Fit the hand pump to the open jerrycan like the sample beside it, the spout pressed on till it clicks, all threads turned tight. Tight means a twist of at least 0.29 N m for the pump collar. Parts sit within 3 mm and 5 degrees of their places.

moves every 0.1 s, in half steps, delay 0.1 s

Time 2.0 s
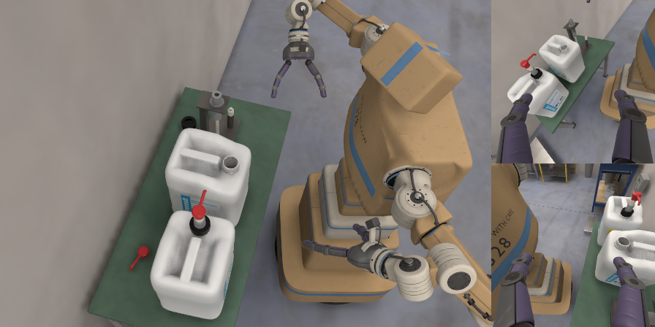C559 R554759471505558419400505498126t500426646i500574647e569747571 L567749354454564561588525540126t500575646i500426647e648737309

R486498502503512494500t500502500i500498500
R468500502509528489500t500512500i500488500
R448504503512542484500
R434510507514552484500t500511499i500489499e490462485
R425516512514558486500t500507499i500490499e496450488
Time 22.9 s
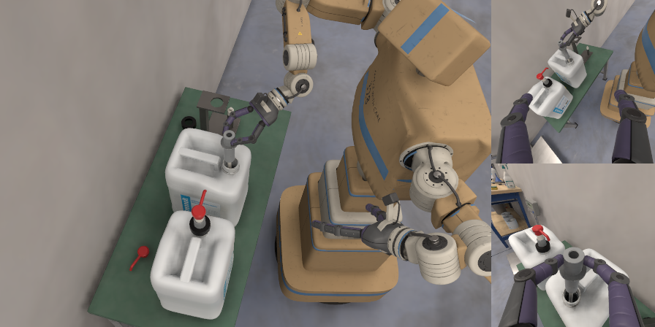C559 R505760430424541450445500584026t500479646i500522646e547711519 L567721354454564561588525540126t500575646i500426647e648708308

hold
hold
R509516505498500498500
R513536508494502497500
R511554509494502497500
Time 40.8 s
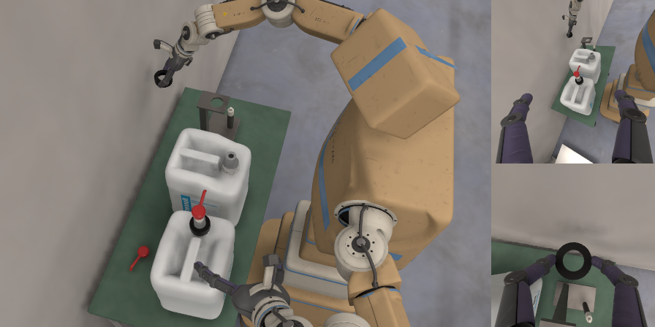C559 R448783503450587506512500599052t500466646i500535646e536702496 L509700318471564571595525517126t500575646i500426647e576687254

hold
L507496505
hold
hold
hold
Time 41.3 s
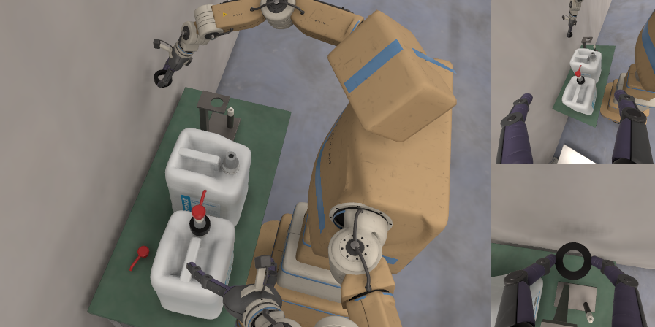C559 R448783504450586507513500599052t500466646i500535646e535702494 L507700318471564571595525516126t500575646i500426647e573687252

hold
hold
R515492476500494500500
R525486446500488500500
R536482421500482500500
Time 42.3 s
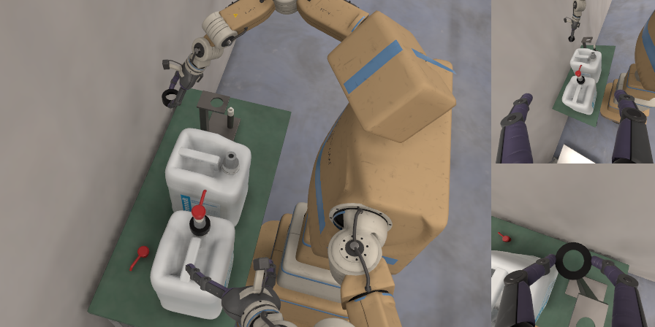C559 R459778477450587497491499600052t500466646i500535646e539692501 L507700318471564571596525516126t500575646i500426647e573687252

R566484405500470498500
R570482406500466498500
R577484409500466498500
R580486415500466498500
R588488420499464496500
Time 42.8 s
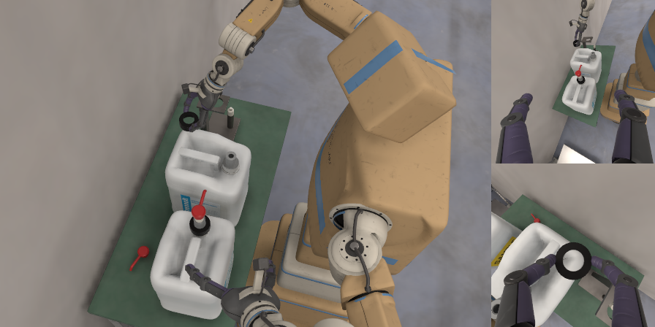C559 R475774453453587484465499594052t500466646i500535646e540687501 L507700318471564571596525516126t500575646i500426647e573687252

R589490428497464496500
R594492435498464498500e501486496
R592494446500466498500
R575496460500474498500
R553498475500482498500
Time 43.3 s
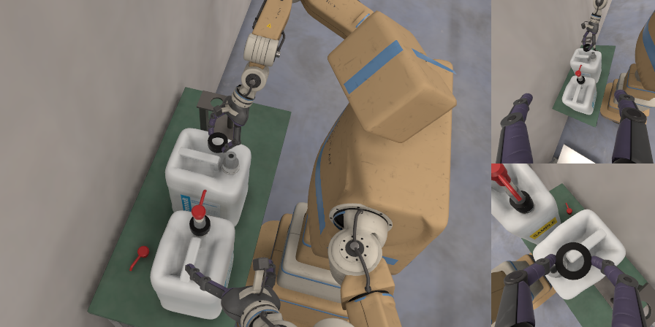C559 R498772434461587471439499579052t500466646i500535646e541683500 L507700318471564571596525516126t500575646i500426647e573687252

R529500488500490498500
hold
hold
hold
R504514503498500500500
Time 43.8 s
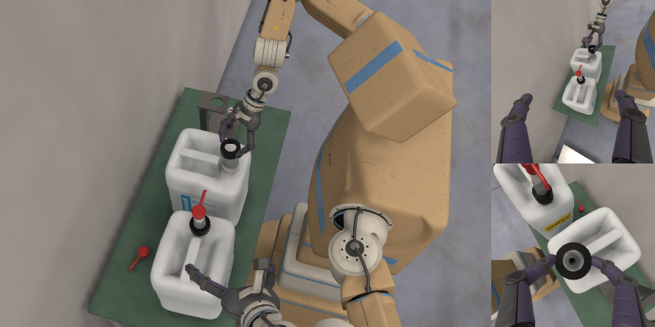C559 R505772431465588468432500573052t500466646i500535646e541683500 L507700318471564571596525516126t500575646i500426647e573687252

R506530503
R506540503
R504540501
R504536501
R502530502
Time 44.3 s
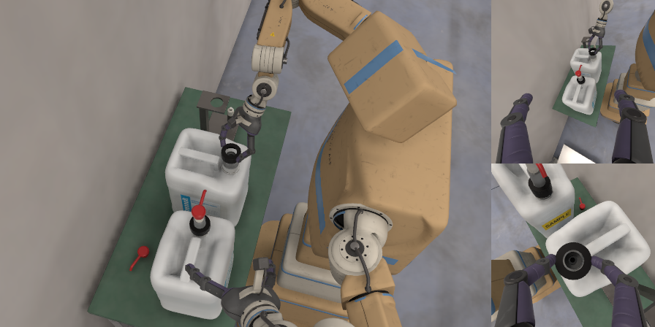C559 R506780431465588467432500573052t500466646i500535646e540690501 L507700318471564571596525516126t500575646i500426647e573687252

R502522502
R502518502
R502510502
R502502502
hold
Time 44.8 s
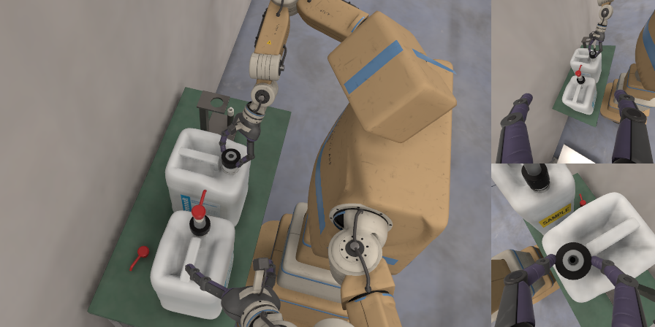C559 R506786431465588467432500573052t500466646i500535646e539695501 L507700318471564571596525516126t500575646i500426647e573687252

hold
R502510502
R502520502
R502522502
R502516500502500498500
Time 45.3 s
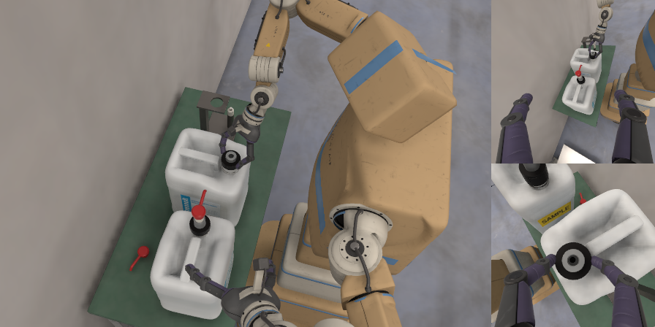C559 R506789431465588467432500573052t500466646i500535646e539697501 L507700318471564571596525516126t500575646i500426647e573687252

R500508500509500491500
R500500498514500484500
R497496496519500479500
R497496496523500477500
R497494496525500475500
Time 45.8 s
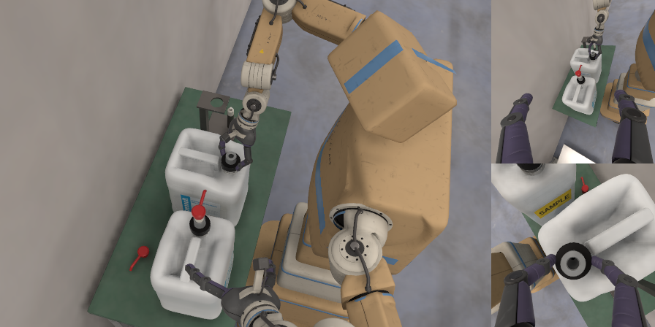C559 R505791431476594477432501573052t500466646i500535646e534695493 L507700318471564571596525516126t500575646i500426647e573687252

R498494498525500475500
R498496498523500477500
R500496498521500479500
R500496498516502484500
R500496498511502489500
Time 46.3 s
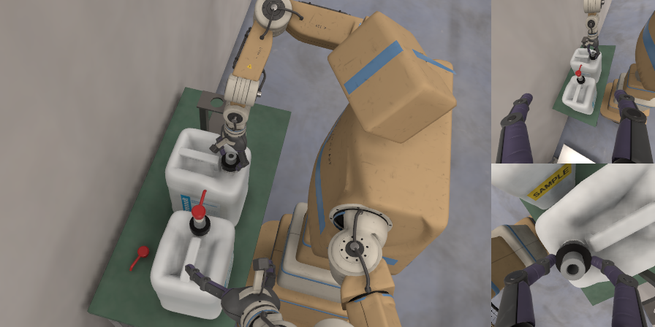C559 R505791430496600496432500573052t500466646i500535646e528691475 L507700318471564571596525516126t500575646i500426647e573687252

R502498500
hold
hold
R502498502502516500500
R503498504502538500500
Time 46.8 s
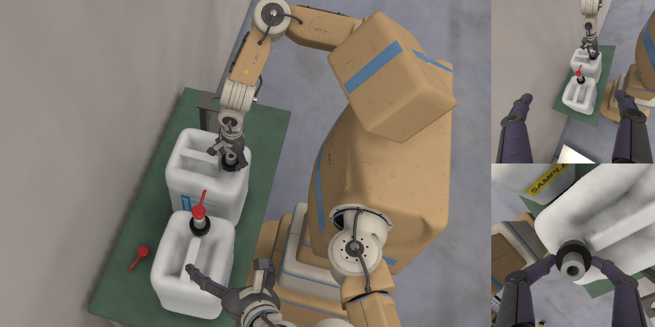C559 R505791430500600499433500574052t500466646i500535646e527691471 L507700318471564571596525516126t500575646i500426647e573687252

R503498504500572500500
R503498504500600500500
R504498503500614500500
R504498503500618500500
R504498501500618500500e500518502
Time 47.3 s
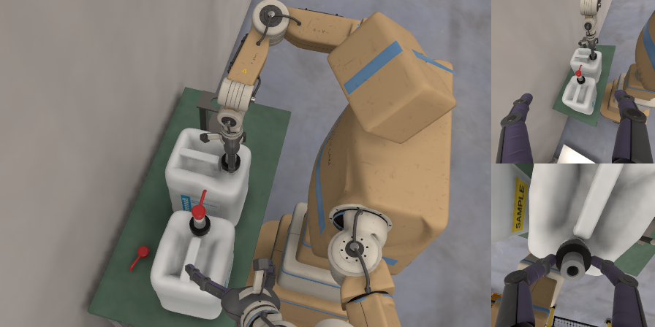C559 R505791431500600500503500600052t500466646i500534646e527695473 L507700318471564571596525516126t500575646i500426647e573687252

R504498501500616500500e500508498
R504498501500618500500e499502496
R504498501500616500500e499502496
R504498501500618500500e499502496
R504498501500620500500e499496494
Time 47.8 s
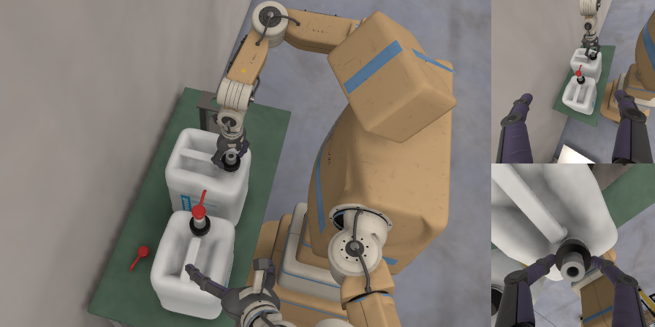C559 R505791431499600500587500549052t500466646i500534646e527697474 L507700318471564571596525516126t500575646i500426647e573687252

R502498502500618498500
R502498500500616498500e497502494
R502498500500620500500e499504494
R504498499500618502500e497498496
R502498500498616500500e500506502
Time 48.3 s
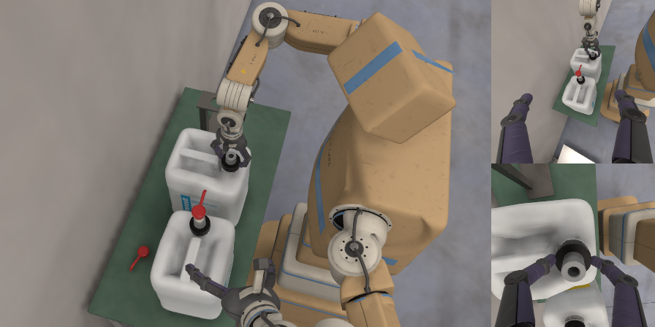C559 R505791431500600501586500449052t500466646i500534646e527698473 L507700318471564571596525516126t500575646i500426647e572688252

R502498502498614500500e500496500
R502498502498616500500
R502498500500620500500e497500496
R502500502500618500500e497500496
R502498502500616500500e499496496
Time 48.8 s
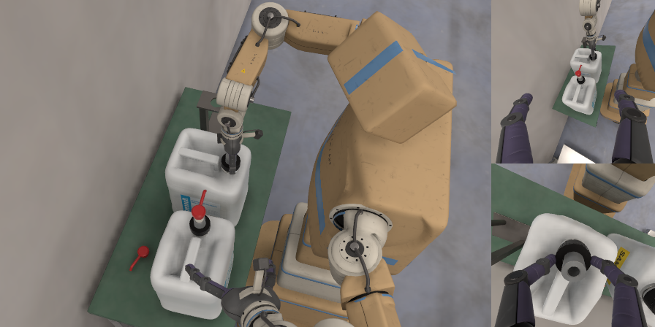C559 R505791431500600500500500400052t500466646i500534646e527698473 L507700318471564571596525516126t500575646i500426647e572688252

R502498502498618500500e500500502
R502498502498618500500e500500498 Le500496502
R502498502500616500500
R502498502500616500500e499502496 Le502500500
R502500502500620502500
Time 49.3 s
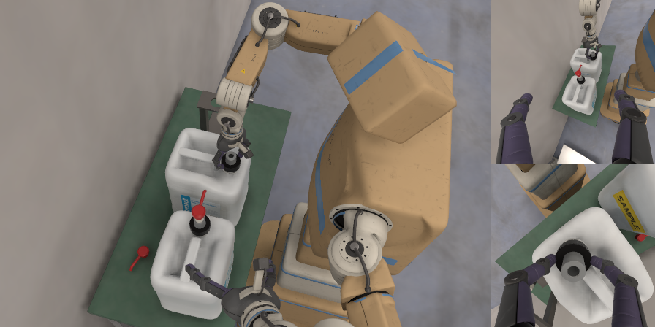C559 R505791431501600500415500448052t500466646i500534646e527698473 L507700318471564571596525516126t500575646i500426647e573687252

R502498502500612502500
R503498504500572500500
R503498504500528500500
hold
hold
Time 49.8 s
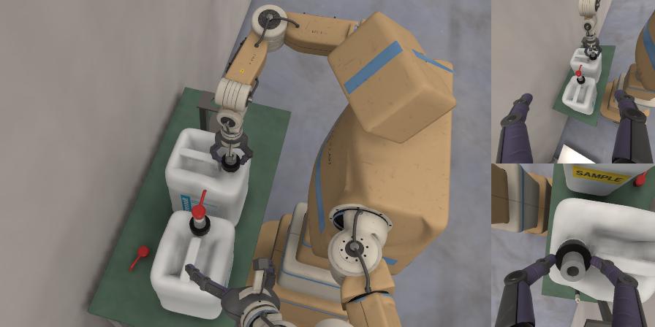C559 R505791431500600500400500509051t500466646i500534646e527701474 L507700318471564571596525516126t500575646i500426647e573687252

Rt500509498i500487497
R502498502500496500500t500503499i500495499
R502498502500482500500t500499500i500501500
R502496502500462500500t500497500i500503500e499484492
R502494502500432500500t500495500i500505500
R502494500500406500500t500494500i500506500
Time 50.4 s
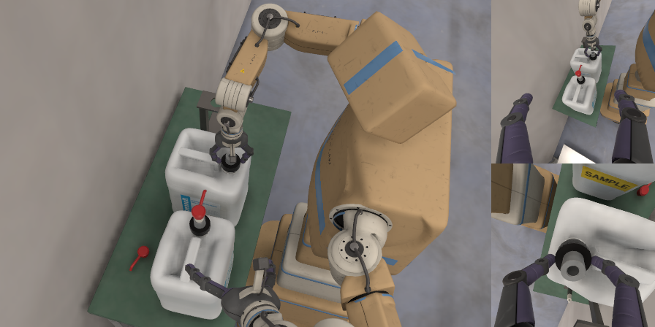C559 R505791431500600500400500491056t500463646i500536646e527699474 L507700318471564571596525516126t500575646i500426647e573687252

R504496499500392500500i500504500
R504496501500388500500t500498500e499476492
R502496502498386500500
R500498502498386500500e500474488
R502498502500386500500
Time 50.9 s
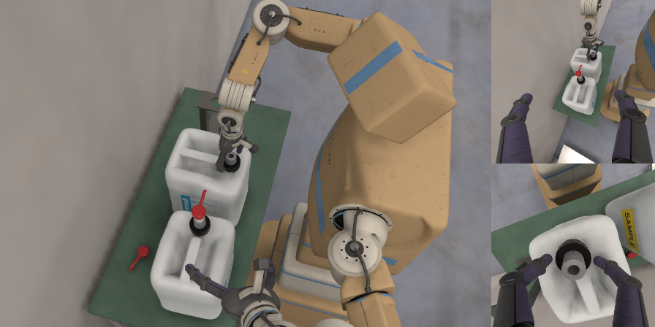C559 R505791431500600500451500413065t500458646i500541646e527694472 L507700318471564571596525516126t500575646i500426647e573687252

R502496500500388500500
R504496499500388500500
R502498502500386500500e501474480
R502498502500386500500
R502498502500388500500
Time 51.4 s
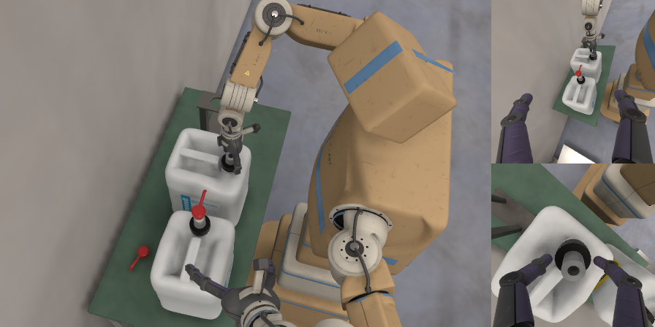C559 R505791431500600500547500412065t500458646i500541646e528687468 L507700318471564571596525516126t500575646i500426647e573687252

R504498501500388500500e501492492
R502496502500388500500e500502500
R502498502500388500500
R502498502498386500500e500500500
R502498502500388500500e499506504
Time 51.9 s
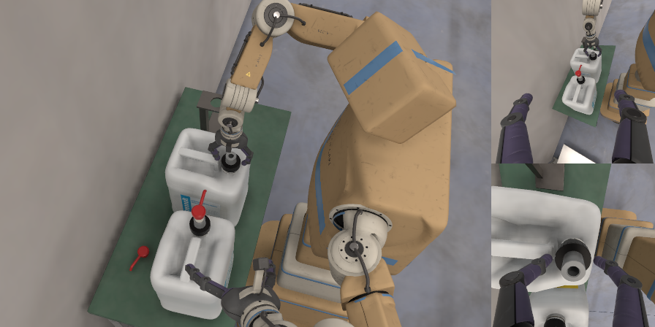C559 R505791431500600500600500492065t500458646i500541646e528685466 L507700318471564571596525516126t500575646i500426647e573687252

R502498502500388500500
R502498500500386500500e499500496
R502496500500388502500
R502498502500388502500e500502502
R504498503500386500500
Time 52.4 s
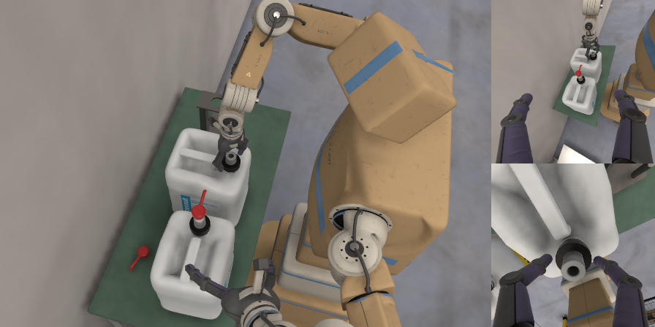C559 R505791431500600501561500579065t500458646i500541646e528685466 L507700318471564571596525516126t500575646i500426647e573687252

R502498502500388500500e500500500
R502496502500386500500e498506502
R502496502500386500500
R502498502500390500500e500500498
R502498502500390500500
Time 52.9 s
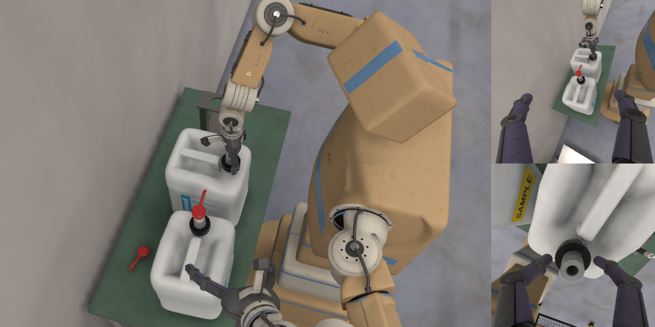C559 R505791431500600500466500594065t500458646i500541646e528685466 L507700318471564571596525516126t500575646i500426647e573687252

R502498502500388500500
R502498502500384500500
R504498499500394500500
R504496501500434500500
R502498502500474500500
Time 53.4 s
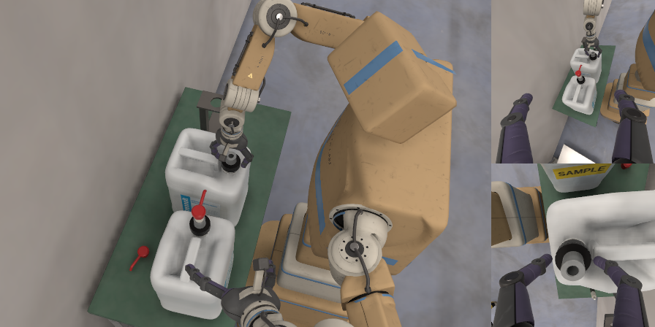C559 R505791431500600500404500528065t500458646i500541646e529681463 L507700318471564571596525516126t500575646i500426647e573687252

hold
R502498502
Rt500505500i500495500
hold
R502498502500502500500t500505500i500495500
R502498502500504500500t500505500i500495500
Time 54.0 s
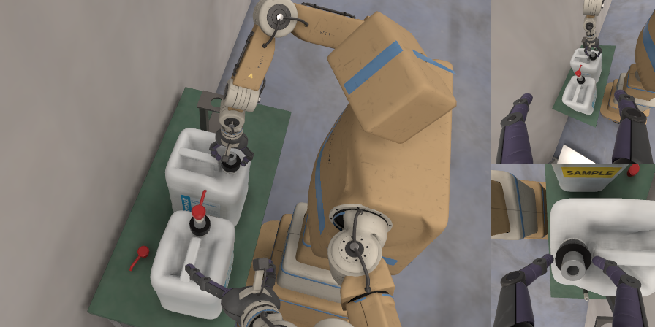C559 R505791431500600500403500523059t500462646i500538646e529680462 L507700318471564571596525516126t500575646i500426647e573687252

R502498502500506500500t500505500i500495500
R502498502498516500500t500501500i500499500
R502498502498534500500t500504499i500494499
R502498502500566500500t500509498i500487498
R502498502500596500500t500512497i500483496
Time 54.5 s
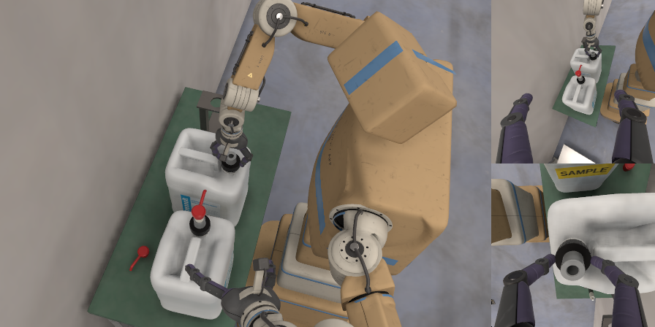C559 R505791431500600500406500535054t500464646i500535647e529681464 L507700318471564571596525516126t500575646i500426647e573687252

R502498502500610500500t500511498
R502498502500610500500t500512498i500482497
R502498502500612500500
R504498501500612500500i500483497
R504498501500614500500
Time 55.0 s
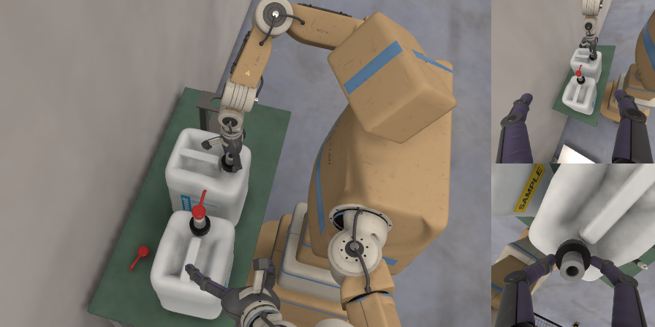C559 R505791431500600500470500595052t500465646i500534646e528687468 L507700318471564571596525516126t500575646i500426647e573687252

R502498502500612500500
R502498502500610500500
R502498500500612500500
R502498500500614500500
R502498502500612500500
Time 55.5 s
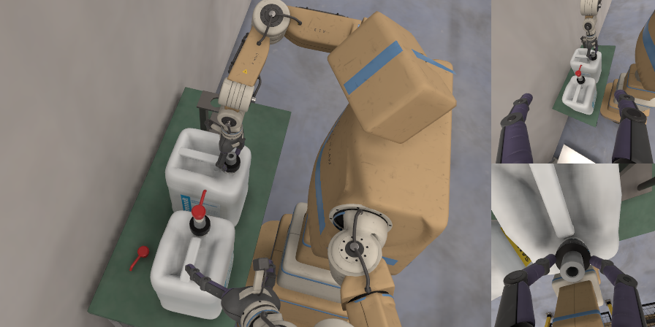C559 R505791431500600500564500577052t500465646i500534647e527694472 L507700318471564571596525516126t500575646i500426647e573687252

R502498502500612500500
R504498501500614500500e500506500
R502498502500614500500
R502498502502612500500e497498492
R502498502500612500500e499498496
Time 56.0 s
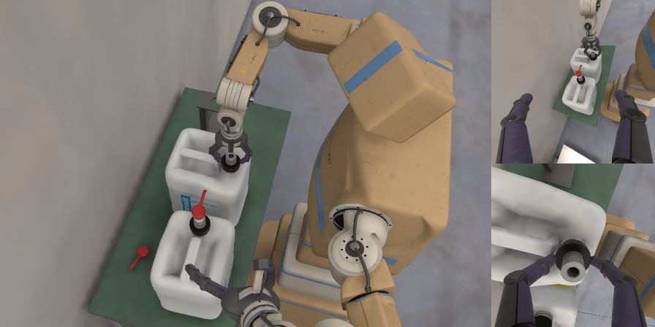C559 R505791431500600500599500488052t500466646i500534647e527698474 L507700318471564571596525516126t500575646i500426647e573687252

R502498502500612500500e499496496
R502498502500612500500e498502498
R502498502500614500500e499498496
R502498502500612500500
R502498502500614500500e498500498
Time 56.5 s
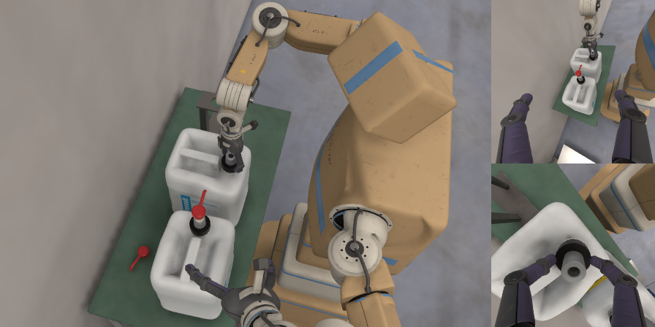C559 R505791431500600500545500411052t500466646i500534647e527697473 L507700318471564571596525516126t500575646i500426647e573687252

R502498502500614500500e498500498
R502498502500614500500e499496496
R502498502500612500500e500502498
R502498502500612500500e501498496
R502498502500612500500
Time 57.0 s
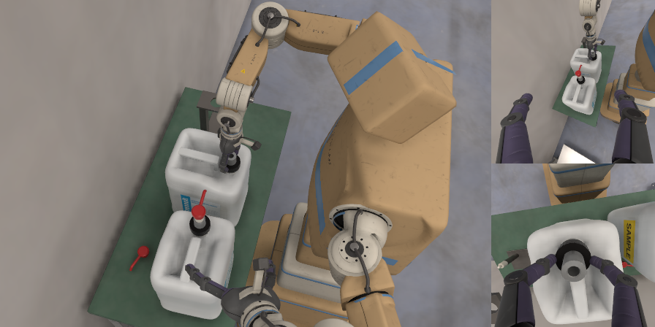C559 R505791431500600500449500414052t500466646i500534647e527698473 L507700318471564571596525516126t500575646i500426647e573687252

R502498502500610500500e500508500
R502498502500612500500
R502498502500606500500e500510500
R502498502500568500500
hold
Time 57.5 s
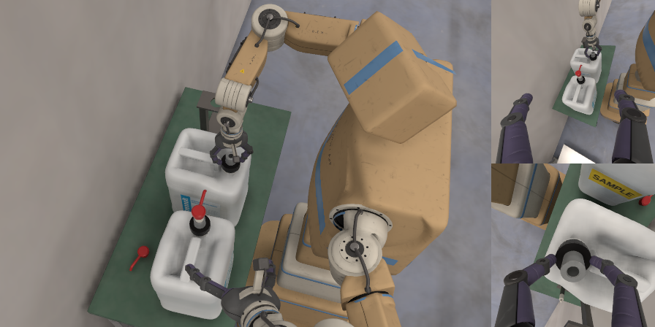C559 R505792431500600500400500493052t500466646i500534647e527700474 L507700318471564571596525516126t500575646i500426647e573687252

hold
R502498502500500500500
Rt500509498i500487497
Rt500503499i500495499
R502498502500496500500t500499500i500501500
R504496501500482500500t500497500i500503500
R504496501500464500500t500495500i500505500
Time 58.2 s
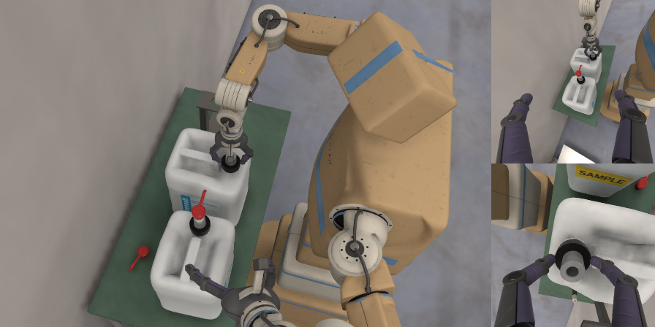C559 R505792431500600500400500503054t500464646i500535647e527700474 L507700318471564571596525516126t500575646i500426647e573687252

R502496502500436500500t500494500i500507500
R502496500500412500500t500496500i500506500
R502498502500402500500t500499500i500503500e498474488
R504498501498398500500
R502498502498400500500i500499500
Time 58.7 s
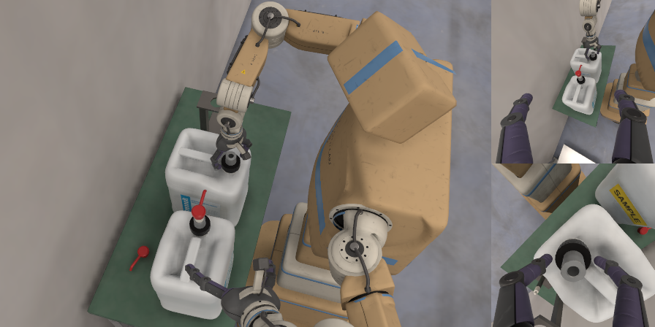C559 R505791431500600500419500441066t500459646i500541647e527697473 L507700318471564571596525516126t500575646i500426647e573687252

R502500502500398500500
R502502500500398500500
R502502500500400500500e500478482
R502502502500396500500
R504502501500398500500
